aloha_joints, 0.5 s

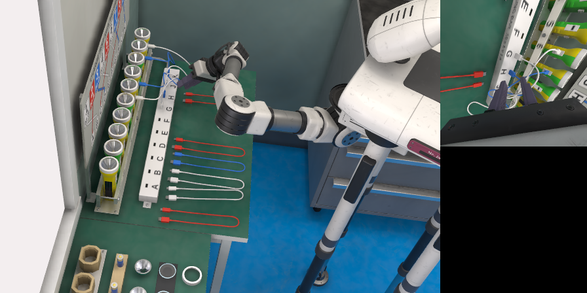R joints -54 107 97 123 123 82 -46, 778 21 895, 61 32 -73, 29 76 58, 28. Torso joints 561. Base. Camera 24 1297 2285, 28 -60 -75, -84 -53 12
[-0.937, 1.866, 1.691, 2.147, 2.147, 1.437, -0.810, 0.25, 0.561, 0.000, 0.000, 0.000]

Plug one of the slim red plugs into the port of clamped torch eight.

[-0.780, 1.891, 1.690, 2.066, 2.003, 1.494, 0.208, 0.25, 0.560, 0.000, 0.000, 0.000]
